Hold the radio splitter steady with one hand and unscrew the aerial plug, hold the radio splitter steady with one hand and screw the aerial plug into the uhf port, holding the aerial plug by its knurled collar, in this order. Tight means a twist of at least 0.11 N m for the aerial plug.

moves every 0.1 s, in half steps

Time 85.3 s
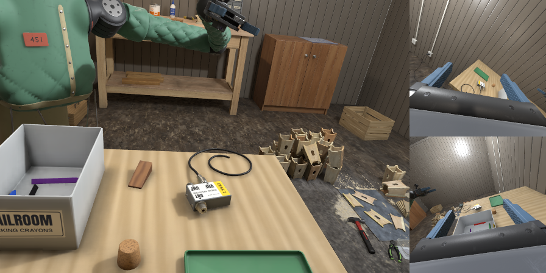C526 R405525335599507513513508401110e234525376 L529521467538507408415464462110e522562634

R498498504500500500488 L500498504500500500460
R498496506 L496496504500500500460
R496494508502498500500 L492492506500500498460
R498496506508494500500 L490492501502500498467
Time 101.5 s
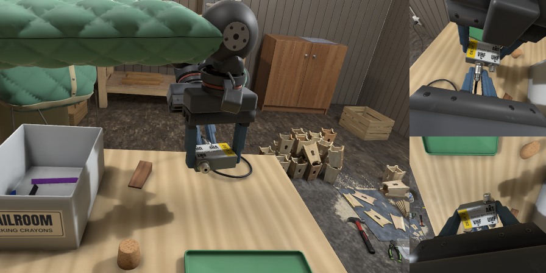C526 R513570365502600497405501468075e386525354 L510571377518568429406491468017e535577529

L490492497461498610500e461626544
L492492498461500610500e450630537
L492490500461500608500e438630524
L494490500466498598500e427626510
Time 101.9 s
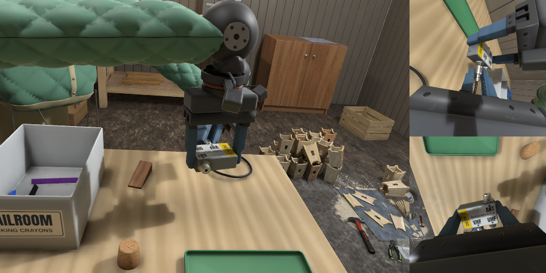C526 R513571365502600496405500467075e386524354 L508570377471538412446418482017e526604538

L496490500473498575500e434600498
L496492500483500547500
L498494500490500525500
hold
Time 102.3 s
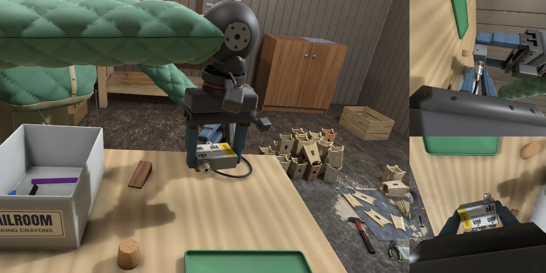C526 R513571365501600496405500467075e386524354 L508569377461512409483402494017e516618539

hold
L498498500505500482510
L498500500512500463508
R496494502 L500500500522500433500
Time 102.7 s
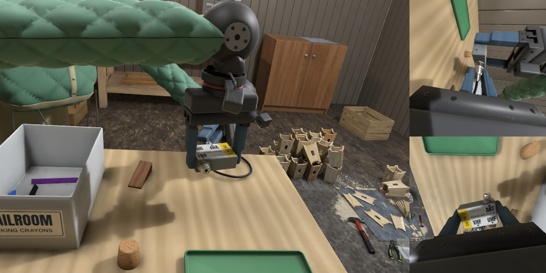C526 R513571365501600497406500467075e386524354 L508569377463521410471405490018e520614539

L502502502530500410500
L502500504534500396500
L504502504537498392500
R498494500 L506500502539498390500
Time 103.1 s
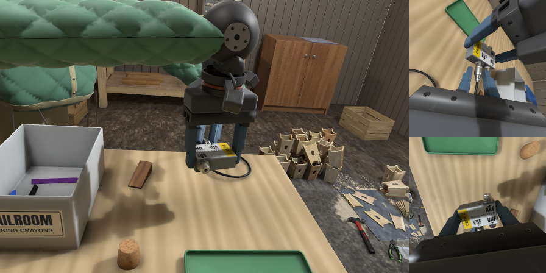C526 R513571365501600497406500467075e386525354 L509570377494559420416453472025e533588535

L506498504541498390500e522394435
L506496504539498392500
L504494504539498390500
L504492504539498394500
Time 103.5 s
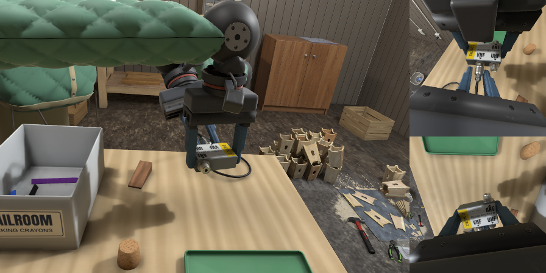C526 R513571365501600497406500467075e386525354 L511570378549562439413538469025e537565522

L502492502536498400500
L500492502527500423500
L498496502517500455485
L498498502504500492500
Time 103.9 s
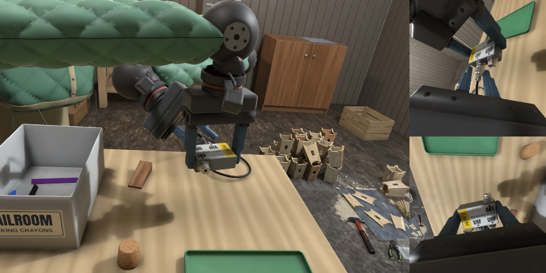C526 R513570365501600497406500467075e386525354 L512569378578536449449584481021e536551513

R500496504 L498500502490500529500
L498502502478500565500e502568532
L494502500468500590500
L492502500461500606500
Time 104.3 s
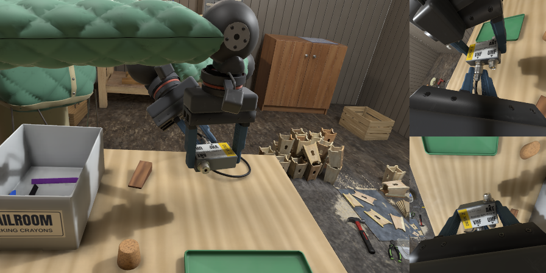C526 R513570365502600497405501467075e386525354 L511570378558558443420553473017e536561519

L490500499459500610504
R498496502 L490498497461500610500
L490494497461500610500
L490492497461498610500e463624544
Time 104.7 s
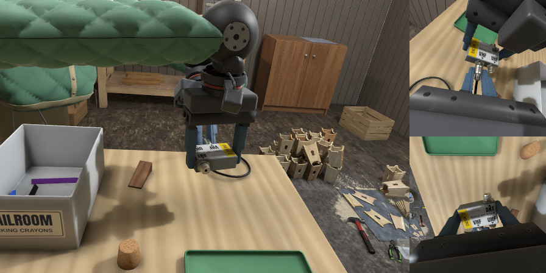C526 R513571365502600497405501468075e386525354 L509571377504565424410470470017e534582532

L490492499461498610500e450632535
L492490500461500608500e436634524
R496494502 L494488500464500602500
L496490500473500579500
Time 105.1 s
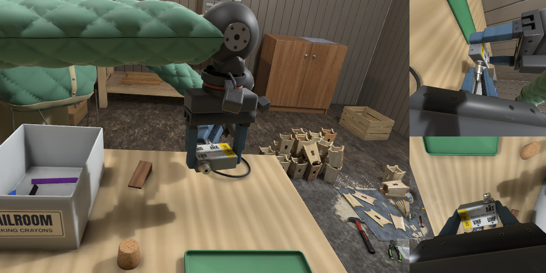C526 R513571365502600496405500467075e386524354 L508569377465528410460409487017e523609539

L498492500483500549510
L500494500495498510508
L500498500510498475500
L500500500522500437500
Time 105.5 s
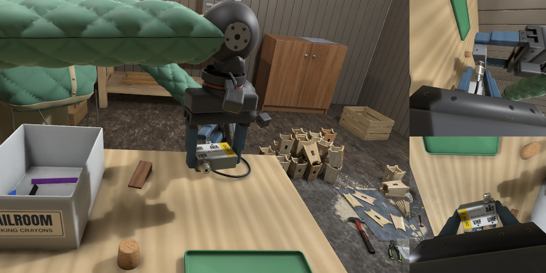C526 R513570365501600496406500467075e386524354 L508569377463520409471405490027e520613540

L502502502532500410500
L504502502536498396500
L504502502539498392500
L506498504539500388500e533386444
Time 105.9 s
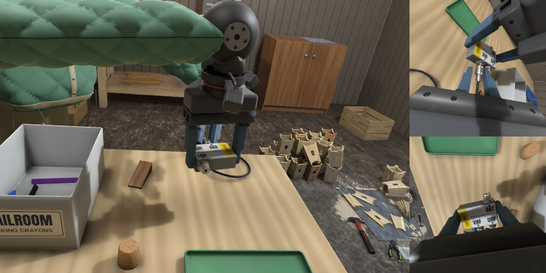C526 R513571365501600497406500467075e386524354 L509571377494559420416453471025e533587535

L508496504539498390500
L506498504539498394500
L504494504539498394500
L502492502539498394500
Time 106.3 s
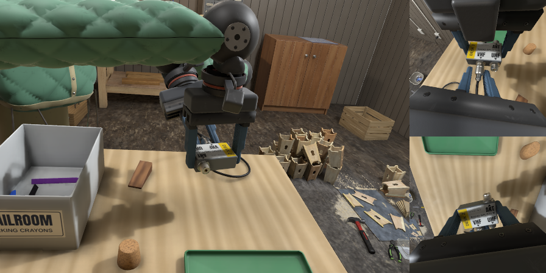C526 R513571365501600497406500467075e386524354 L511570378548562439413537469025e537564522

L502492502536498400500
L500494502527500423500
L498496502517500453500
L498496504510500475500
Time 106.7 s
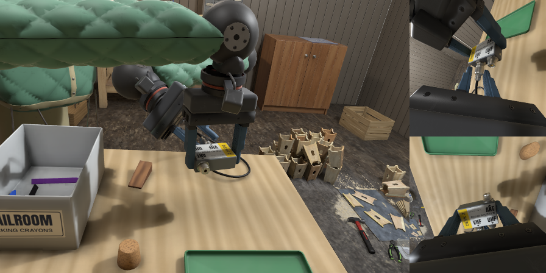C526 R513571365501600497406500467075e386524354 L512569378578536449449584482025e536550513

R500494504
L498498502
hold
hold
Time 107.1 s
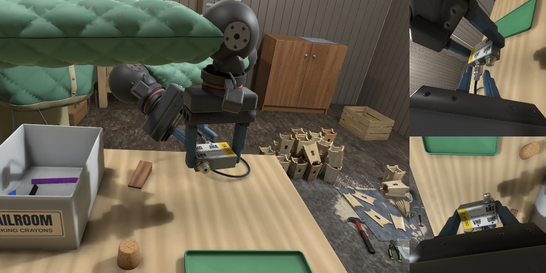C526 R513570365501600497406500467075e386524354 L512569378579534450452586483025e535549512

R498496502 L498498500495500516485
L496500500488500537500e501546516
L496502502476500567500
L494502502468500590500
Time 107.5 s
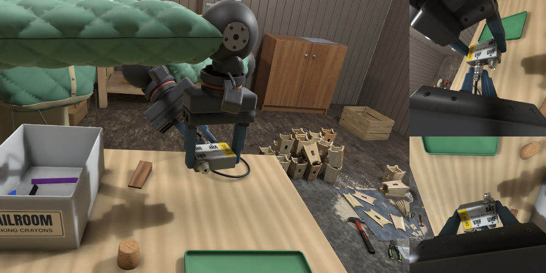C526 R513570365502600497406500467075e386524354 L511570378563554444425561474017e536557516

L494500500464500602500
L492500500461500608500
L490498499461500608500
R498496502 L490496499461500608500
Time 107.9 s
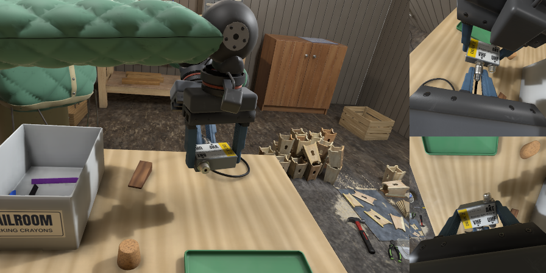C526 R513570365502600497405501468075e386525354 L509570377510567426407479468017e536576529

L490494497461500610500e463626546
L492492500461500606500
L492492500464500604500
L494490500466500598504
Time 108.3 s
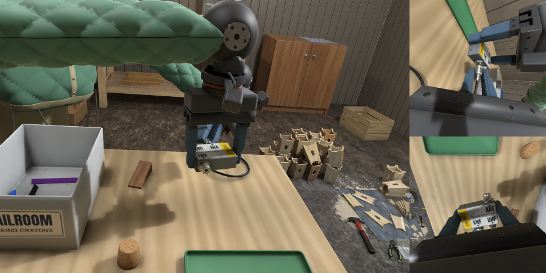C526 R513571365502600496405500468075e386524354 L508569377467533411454413485017e527602539

L496492500473500575500
L498494500483498545510
L500496500498498508508
L498500500510500473500
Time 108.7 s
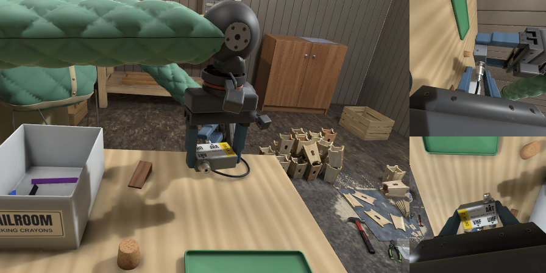C526 R513571365501600497406500467075e386524354 L508569377462517409475403492025e518615540

L498500500522500437500
L498504500532500410500
L502502502536500396500
L504502504539498392500e545382453
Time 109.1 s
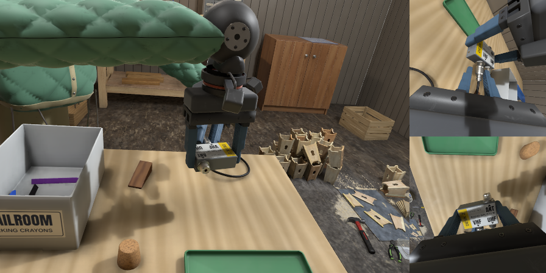C526 R513570365501600497406500467075e386524354 L509570377488555418421444474025e531594537

L506498504539498388500
L506498502539498390500
L506496504539498392500
L504494504539498394500
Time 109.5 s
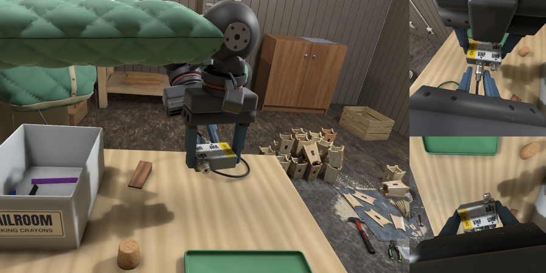C526 R513571365501600497406500467075e386524354 L511570378542564436409528468025e537569526

L504492502539498394500
L502492502536498402500e490432435
L498494502529498424500
L498496502517498453485
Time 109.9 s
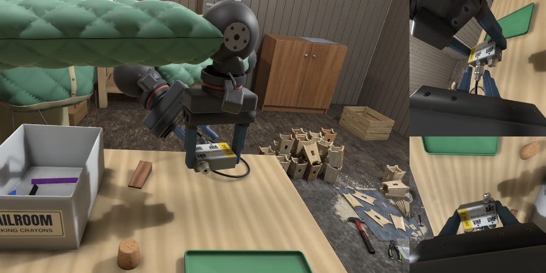C526 R513571365501600497406500467075e386525354 L512569378577538449446582480025e536552514

L498498502502500492500
L496500504490500527500
R500496504 L496502502478500565500
L494504500468502590500
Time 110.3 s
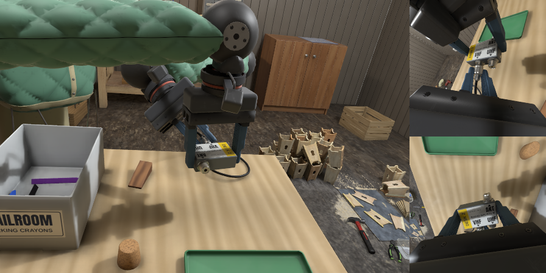C526 R513570365502600497406501467075e386525354 L511570378564554445425561474017e536556516

L492502500461502606500
L492500500461500610504
R498496502 L490498499461500610500
L490496497461500608500e475618553
